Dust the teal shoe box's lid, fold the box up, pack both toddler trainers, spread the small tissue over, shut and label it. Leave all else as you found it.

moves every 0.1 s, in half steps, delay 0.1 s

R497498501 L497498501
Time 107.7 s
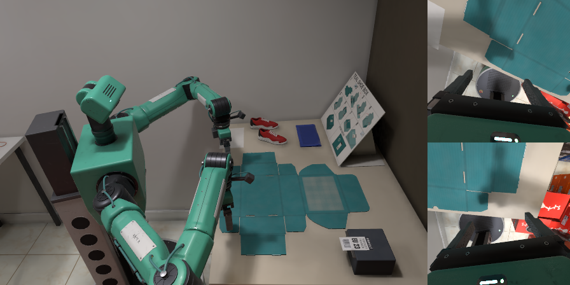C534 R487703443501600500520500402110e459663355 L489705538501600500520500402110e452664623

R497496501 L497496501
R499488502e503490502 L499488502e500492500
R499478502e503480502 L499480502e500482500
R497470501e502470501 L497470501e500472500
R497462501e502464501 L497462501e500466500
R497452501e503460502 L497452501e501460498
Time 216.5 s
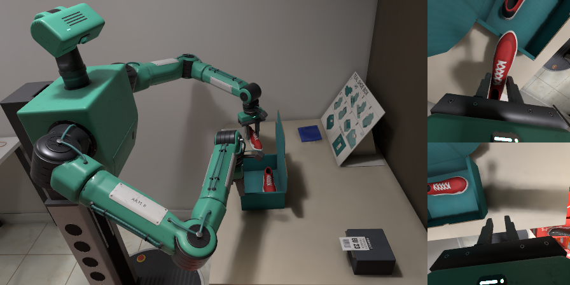C534 R503700467514599499495500400025e468659379 L521703555500600500404500472034e453635618

L489504390498530499500e555522445
L486506390500524500500
L484508389500520500500
L485514395500520500500
L487540417500516500500
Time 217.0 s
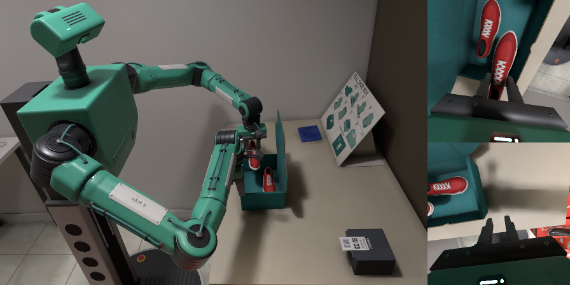C534 R503700467514599499495500400025e468659379 L518705526500600500400500497034e467641604

L491568444498510499500
L493584471
L497584491e503530478
L498570499e501524484
L499554502501500498510
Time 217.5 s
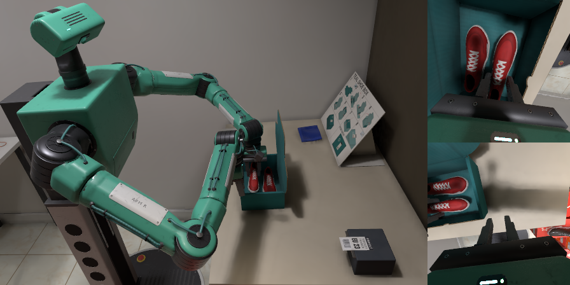C534 R503700467514599499495500400025e468659379 L517723513500600500400500505034e471650593

L497530501500500500507
L497508498500500500500
hold
L498498499500500500511
L500496500
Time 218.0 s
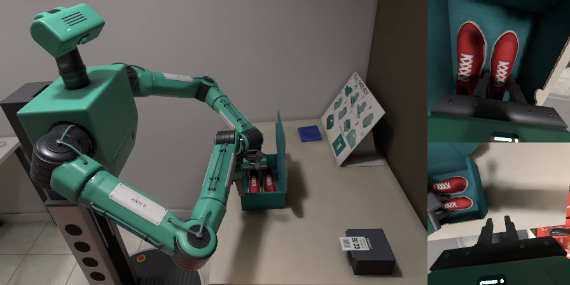C534 R503700467514599499495500400025e468659379 L517730513500600500400500505041e471653591

hold
hold
hold
hold
L498456499
L497412501
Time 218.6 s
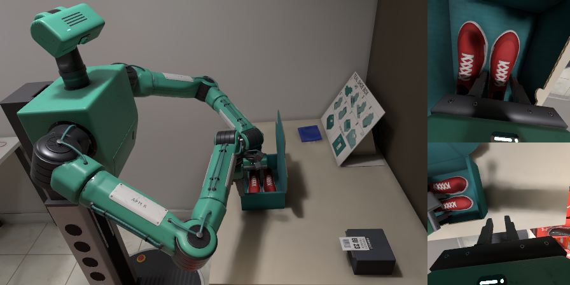C534 R503700467514599499495500400025e468659379 L517730513500600500400500505052e471653592

L498394511499500497500
L498404525501500496500
L497430555501500491500
L496460583500500488500
L495478599498500484500
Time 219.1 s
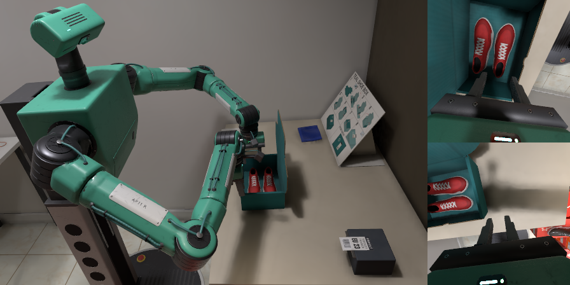C534 R503700467514599500495500400025e468659379 L517707521505600500400505505052e469643600

L492482603499500483500e431464577
L486484601500498478500
L480486597499498476500
L472486597500496474500
L470484597499496473500
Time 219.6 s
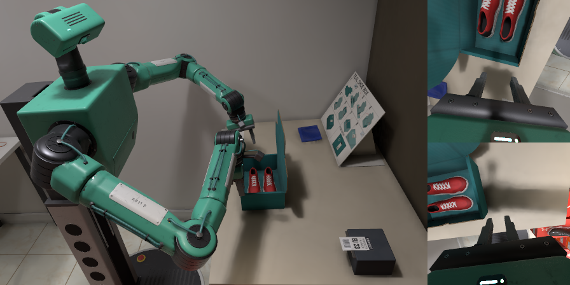C534 R503700467514599499495500400025e468659379 L513703548524597499403524504052e448634621

L469484595500496471500
L469486595500496471500
L466490595500494471500
L464496596500494471496
L461506592501496469500
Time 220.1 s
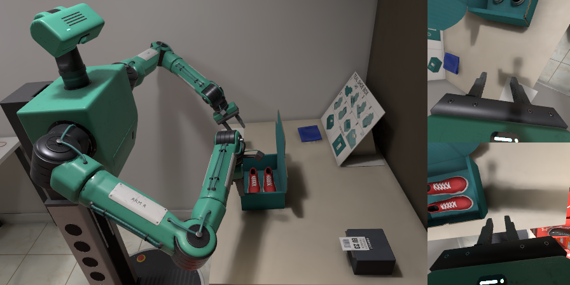C534 R503700467514599499495500400025e468659379 L505700574549587500413549500050e419621635

L461514589501496469496
L457522587500496471500
L455530583501496472496
L454536577500498474500e458482501
L457536572500498474496e463498502
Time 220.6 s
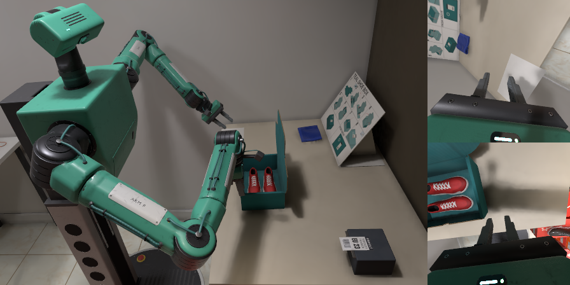C534 R503700467514599499495500400025e468659379 L494707598570572503428570498040e400606638

L458536571502498475500e470508502
L457540570502498475500e480516501
L467528547502498482500e494510501
L483510518500500493500e500506500
hold
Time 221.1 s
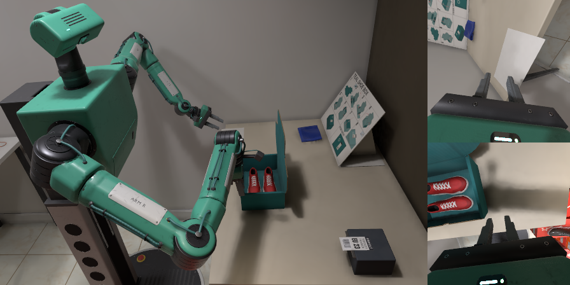C534 R503700467514599499495500400025e468659379 L485716614582557504443582497036e393608638

hold
L498496499
hold
L496508499501502498500
L484542502502506494500
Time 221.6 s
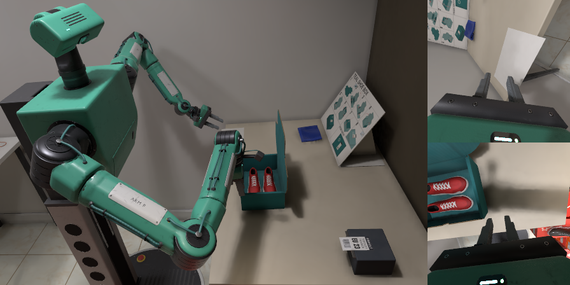C534 R503700467514599499495500400025e468659379 L485716614582557504443582497036e393608638

L478570505501510491500
L483574501500510493500
L493564500501506496500
L504548498
L515532495
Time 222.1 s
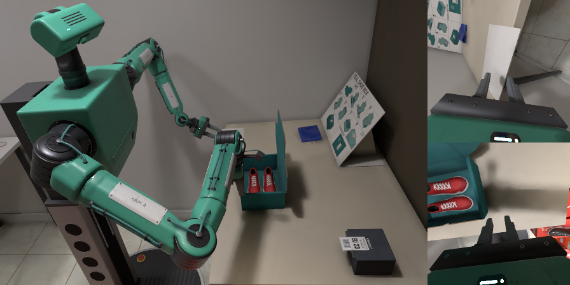C534 R503700467514599499495500400025e468659379 L482733615585553498447585501036e406616637

L525512495
L525500495500500500488
L514494497
L504494498500500500482
L498494499
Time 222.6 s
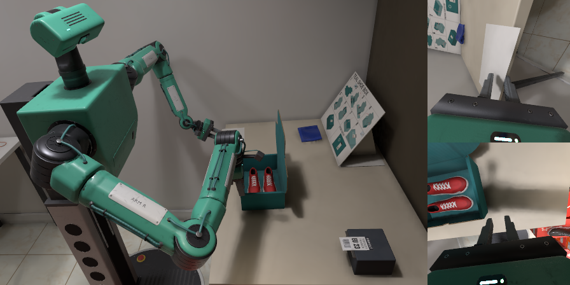C534 R503700467514599499495500400025e468659379 L487736614585553498447585501014e412620636

L497494498500500500488
L498494496
hold
L498496499
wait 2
L512454493501500484500
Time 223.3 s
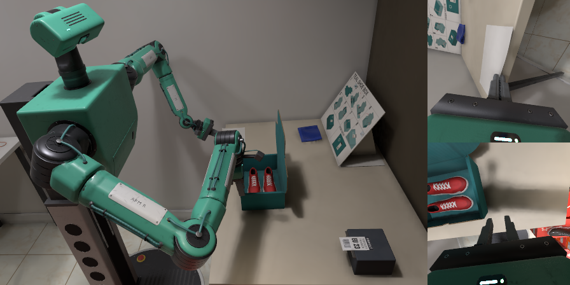C534 R503700467514599499495500400025e468659379 L487735614585553498447585501002e412620636

L523410487499500468500
L530390479499500461500
L532392473501500462500
L536400459500498467500
L538406446500498471500
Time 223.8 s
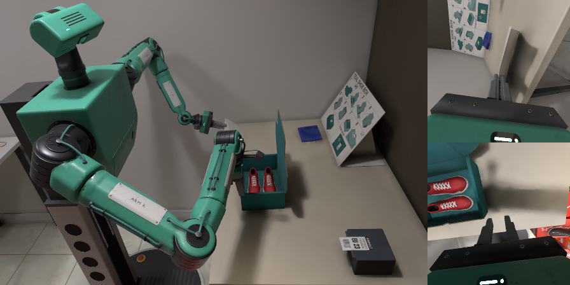C534 R503700467514599499495500400025e468659379 L493715610595531499469595501002e406615637

L536418430500496478500
L535430420499496483500
L535440413499496487500
L538448410499496490500
L537458407500496493500
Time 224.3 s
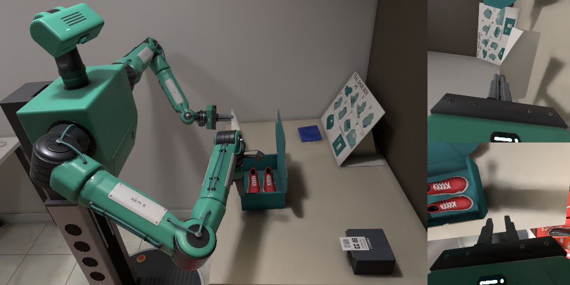C534 R503700467514599499495500400025e468659379 L503695592599513502487599500002e409617637

L538466405502498494500
L538474403
L537480400499500497500
L538486398e596544460
L538492398
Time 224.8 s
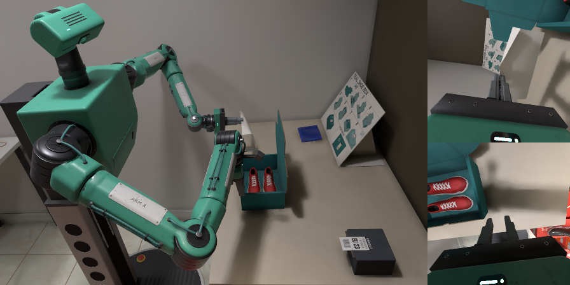C534 R503700467514599499495500400025e468659379 L513687567600509504491600500002e426626632

L539496401
L536498402
L528498403e583540439
L520498408502500501500e577534438
L515500412501500503500e568534437
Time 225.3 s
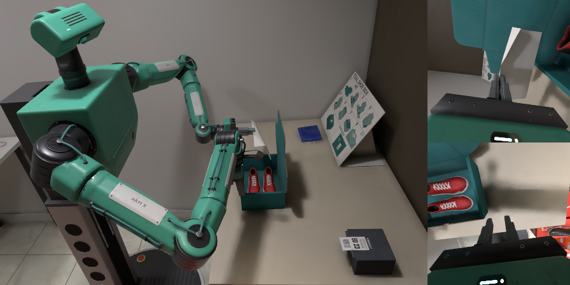C534 R503700467514599499495500400025e468659379 L523686541600509504491600499002e450637619

L510502416501500503500e559534439
L505504415501500503500e556532436
L504504417499500504500e549532436
L503506418499500504500e546530434
L502504425501500503500e541526438
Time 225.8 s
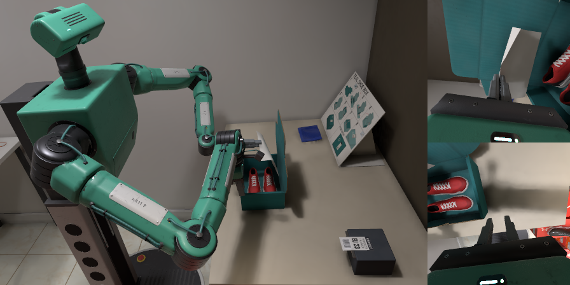C534 R503700467514599499495500400025e468659379 L527687521599511505489599500002e466646602

L501500451
hold
L496498499
hold
hold
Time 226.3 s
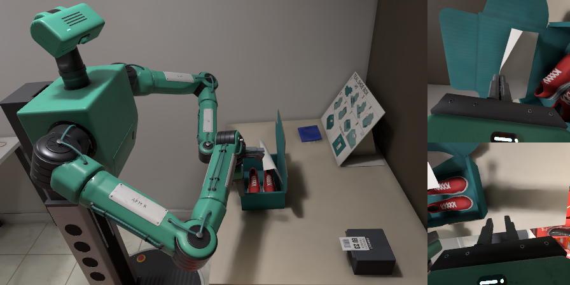C534 R503700467514599499495500400025e468659379 L527688509599513505487599500002e471650594

hold
hold
hold
L493522500499500504500
L488544500499500509500
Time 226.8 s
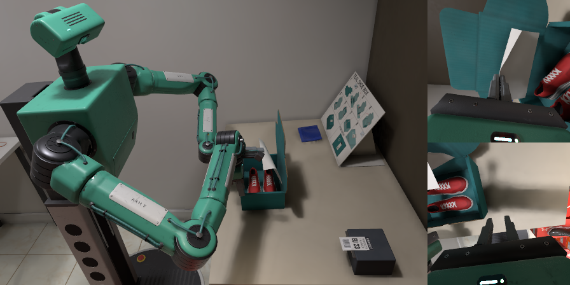C534 R503700467514599499495500400025e468659379 L527688509599514505486599500002e471650594

L482554498500500512500
L478552500500500514500e496514495
L473548501500500519500e496508499
L468542501498500521500e495506504
L465538503499500523500
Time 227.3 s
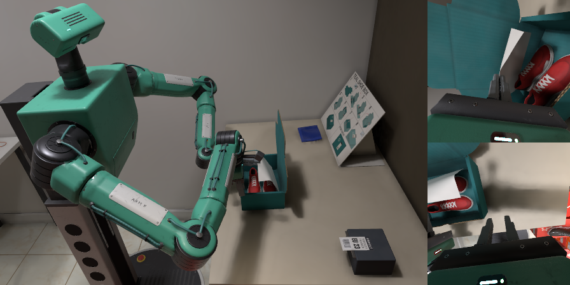C534 R503700467514599499495500400025e468659379 L522702509596527504473596499002e469654593

L463536502500500526500
L461534501499500528500
L461532501499500531500
L461530501498500532500
L464524500499500531510
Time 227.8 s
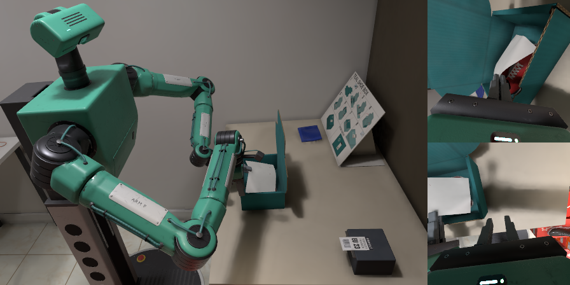C534 R503700467514599499495500400025e468659379 L513712510586550504450587498002e467655595

L480510501500500519508
L496498499500500507506
L504492498e508488498
L504490498
L503492499
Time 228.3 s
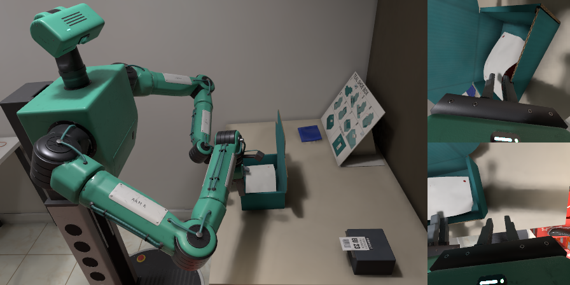C534 R503700467514599499495500400025e468659379 L510714510580560504440580498018e467654596

hold
hold
hold
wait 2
R505488484503486495500 L484488499501504498500
R513480473505472489500 L469476499499508497500
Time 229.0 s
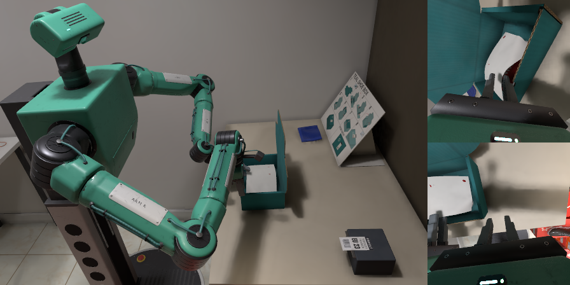C534 R503700467514599500496500400025e468659379 L510713510580560503440580498018e467653596

R518476466507466486500 L462468499499510497500
R518476466507464486500 L468464498499510497497
R518476466506466487500 L483456493502508501500
R516476468506466487500 L499448487501506506497
R516476468506466487500 L513442484501504510500e523460498
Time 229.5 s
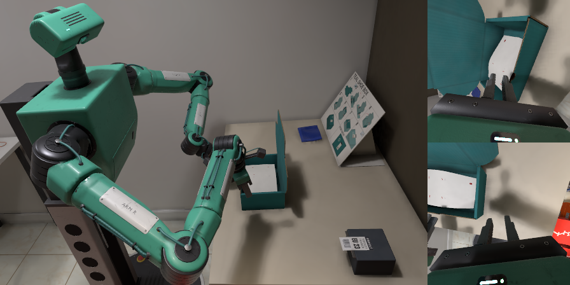C534 R508694458524596511527504404025e464654366 L503704509580559497441581503012e465650601

R518476466506466487500 L521442483500502514497
R516476468507466486500 L525440480500500514500
R516476468507466486500 L526442479501500513500
R515476469506466487500 L526442482501500513500
R517476470506466487500 L526442482500500514500
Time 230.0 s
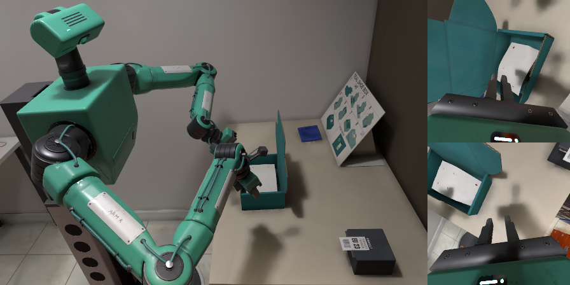C534 R513688449531592525556504418025e457650353 L510689504573569496432573504009e471640599

R519476472508464488500e475478462 L526440482500500514500
R521478475508464488503e477480466 L526442482500500514492
R528480487509466489500 L529444481503498514500
R533482500511466490500 L529444481503500514500e525462476
R540486516512466493500 L532446480500500514500e522460481
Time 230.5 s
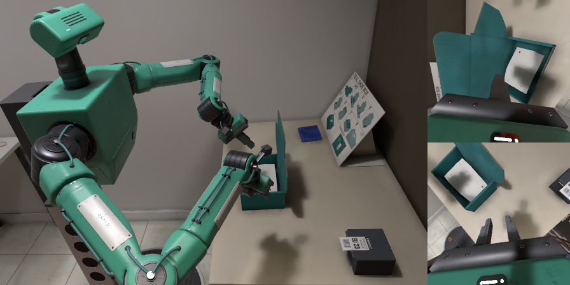C534 R520682444529586542580502440028e452645345 L518674499563578497422563505000e478630594

R545488527513466494506 L534446481500500514500
R547488533513464494500 L535448483500500514500
R547488533512464496500 L535448483500500514500
R547488533512466496500 L535448483501500513500
R547488533513466494506 L534448481501500513500
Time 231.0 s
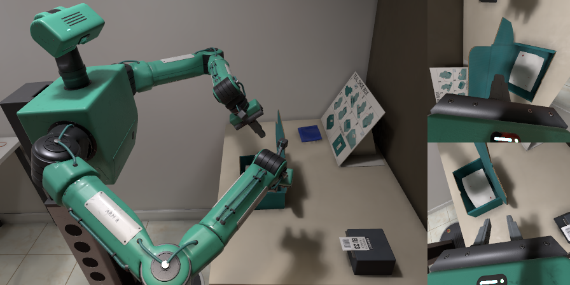C534 R533679451516579559595503470034e458646352 L527660494551586498414551505000e483621588

R547488533515466495500 L535448480500500514500
R544488531512468496500 L534450481500500512500
R526492522507480497500 L521468490500500507500
R506494509504492498500 L504486498
hold
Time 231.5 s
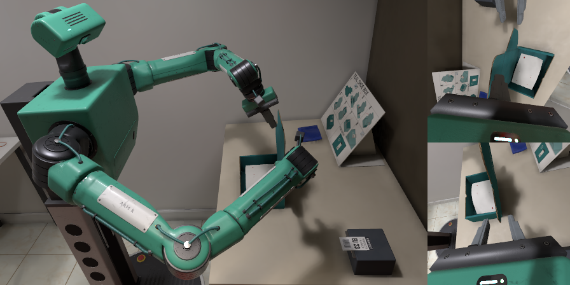C534 R543677458502573568600503495040e467648365 L535650490542591498410542505000e488614580

hold
L498500499
R500500500
R500508507498500499497 L507502500
R498520521 L522502500
